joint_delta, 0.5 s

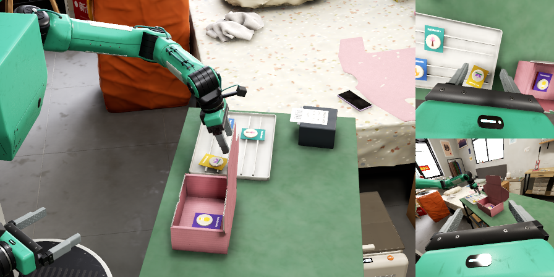R joints -10 32 58 121 -59 89 -44, 370 -454 296, 58 81 -7, 81 -58 1, 110. L joints 66 31 -68 97 54 -91 -123, 666 138 108, 32 0 -95, -2 -100 0, 76. Torso joints 602. Base. Camera 843 -1443 1290, -12 80 -59, 99 13 -2

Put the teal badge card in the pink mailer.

L475597518452520583383500 B500500500
